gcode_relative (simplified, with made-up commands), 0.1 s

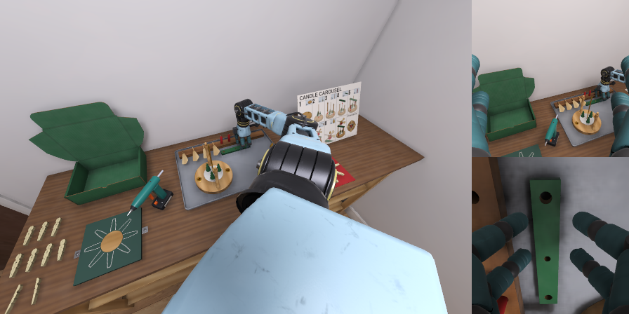R 345 -641 41, 0 1 -100, -75 66 1, 35, tips 19 -26 131, 19 26 131, -19 26 131, -19 -26 131. L 350 134 685, 47 -88 -7, -88 -48 -1, 112, tips 19 66 131, 19 -66 131, -19 -66 131, -19 66 131. Base. Head -63 49. Camera 89 -71 654, 30 -58 -76, -89 -46 0

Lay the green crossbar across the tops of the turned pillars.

T1 G91 G1 X0.2 Y-0.3 Z-1.3 A0.0 B0.0 C0.0 S35.8
